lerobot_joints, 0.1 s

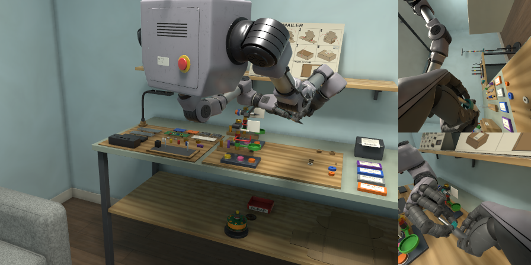R joints 51 -9 54 35 -95 -24, 615 -39 985, -44 27 -86, 65 75 -10, 11, tips 14 33 124, 22 61 125, 5 58 125, -12 43 56, -28 40 51. L joints 28 -5 81 76 -86 -125, 590 -10 998, 56 -69 -45, 58 72 -37, 18, tips 15 -27 124, 22 -61 125, 5 -60 125, -12 -43 56, -28 -40 51. Torso joints 591. Base. Camera -745 -732 1377, 69 65 -30, 69 -72 2
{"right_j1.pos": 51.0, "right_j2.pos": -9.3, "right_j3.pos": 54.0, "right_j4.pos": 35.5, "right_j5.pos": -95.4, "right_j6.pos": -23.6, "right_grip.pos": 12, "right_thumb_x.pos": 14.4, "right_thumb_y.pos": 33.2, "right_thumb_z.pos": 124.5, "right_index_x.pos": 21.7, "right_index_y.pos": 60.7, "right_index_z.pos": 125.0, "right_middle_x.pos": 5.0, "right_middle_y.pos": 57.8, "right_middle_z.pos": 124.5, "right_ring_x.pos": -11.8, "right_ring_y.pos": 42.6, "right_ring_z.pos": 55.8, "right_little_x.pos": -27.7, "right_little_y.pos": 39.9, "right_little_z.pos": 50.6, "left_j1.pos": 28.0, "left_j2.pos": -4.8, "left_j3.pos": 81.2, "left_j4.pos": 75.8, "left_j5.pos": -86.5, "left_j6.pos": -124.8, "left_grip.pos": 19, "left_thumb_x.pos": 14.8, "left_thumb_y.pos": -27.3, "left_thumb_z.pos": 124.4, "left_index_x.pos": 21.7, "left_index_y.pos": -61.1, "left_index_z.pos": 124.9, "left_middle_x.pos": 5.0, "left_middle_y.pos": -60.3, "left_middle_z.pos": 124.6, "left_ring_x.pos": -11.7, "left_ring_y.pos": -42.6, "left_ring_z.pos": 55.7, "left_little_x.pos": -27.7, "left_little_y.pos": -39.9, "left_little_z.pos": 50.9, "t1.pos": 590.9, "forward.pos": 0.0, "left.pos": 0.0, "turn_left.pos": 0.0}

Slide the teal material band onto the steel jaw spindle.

{"right_j1.pos": 51.0, "right_j2.pos": -9.3, "right_j3.pos": 53.9, "right_j4.pos": 35.5, "right_j5.pos": -95.4, "right_j6.pos": -23.6, "right_grip.pos": 0, "right_thumb_x.pos": 19.3, "right_thumb_y.pos": 64.3, "right_thumb_z.pos": 111.4, "right_index_x.pos": 20.8, "right_index_y.pos": 45.2, "right_index_z.pos": 119.1, "right_middle_x.pos": 5.0, "right_middle_y.pos": 43.9, "right_middle_z.pos": 117.4, "right_ring_x.pos": -11.6, "right_ring_y.pos": 42.2, "right_ring_z.pos": 56.2, "right_little_x.pos": -27.4, "right_little_y.pos": 39.6, "right_little_z.pos": 50.8, "left_j1.pos": 28.2, "left_j2.pos": -4.8, "left_j3.pos": 80.8, "left_j4.pos": 75.7, "left_j5.pos": -86.4, "left_j6.pos": -125.1, "left_grip.pos": 4, "left_thumb_x.pos": 16.2, "left_thumb_y.pos": -47.1, "left_thumb_z.pos": 118.5, "left_index_x.pos": 21.8, "left_index_y.pos": -53.7, "left_index_z.pos": 122.3, "left_middle_x.pos": 5.0, "left_middle_y.pos": -48.8, "left_middle_z.pos": 119.2, "left_ring_x.pos": -11.6, "left_ring_y.pos": -42.1, "left_ring_z.pos": 55.7, "left_little_x.pos": -27.5, "left_little_y.pos": -39.9, "left_little_z.pos": 50.9, "t1.pos": 591.0, "forward.pos": -0.2, "left.pos": -0.1, "turn_left.pos": 0.0}
